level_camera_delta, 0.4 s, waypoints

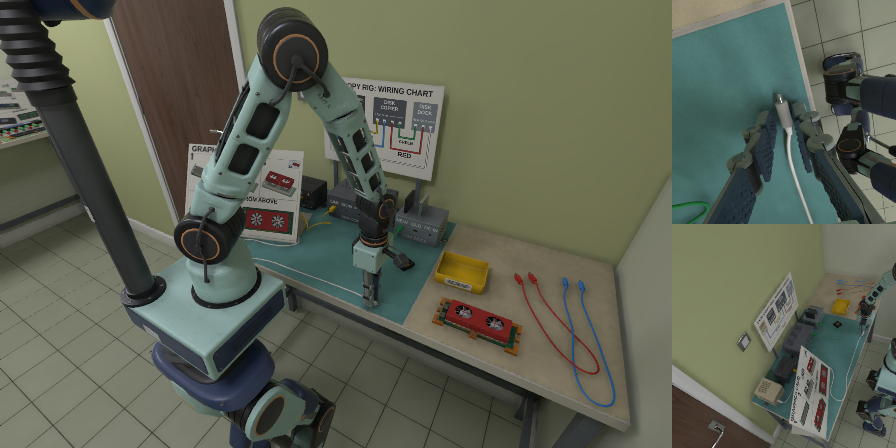R 79 649 630, 1 100 0, -52 1 -85, 20. Base. Camera 1527, -1 56 83, 100 2 0

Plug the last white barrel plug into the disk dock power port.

R499509500500500500500 B500500500
